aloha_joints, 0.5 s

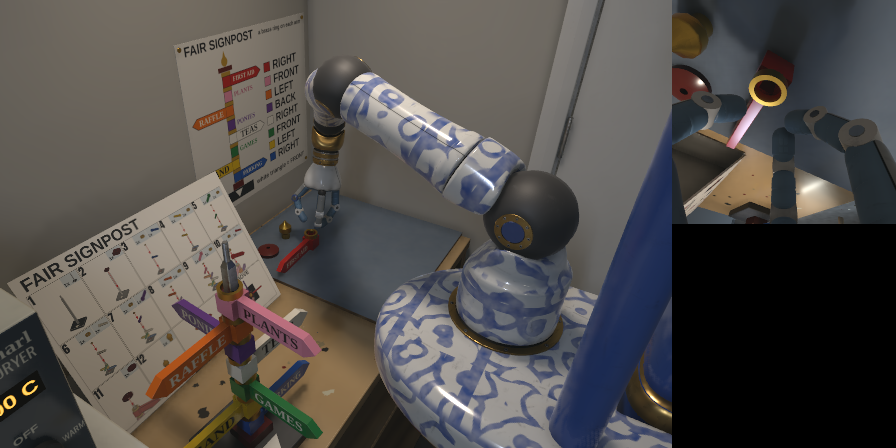R joints 8 70 -43 72 57 70 115, 545 -238 82, -2 24 -97, -100 -5 0, 22, tips 0 -39 140, 8 5 144, -8 4 144. Torso joints 572. Base. Camera -6 576 715, 44 -72 -54, -85 -53 1
[0.139, 1.218, -0.753, 1.258, 0.992, 1.215, 2.010, 0.15, 0.000, -0.039, 0.140, 0.008, 0.005, 0.144, -0.008, 0.004, 0.144, 0.572, 0.000, 0.000, 0.000]

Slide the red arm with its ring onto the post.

[0.156, 1.290, -0.716, 1.236, 1.024, 1.148, 2.003, 0.23, 0.000, -0.049, 0.146, 0.010, 0.006, 0.147, -0.010, 0.006, 0.146, 0.572, 0.000, 0.000, 0.000]
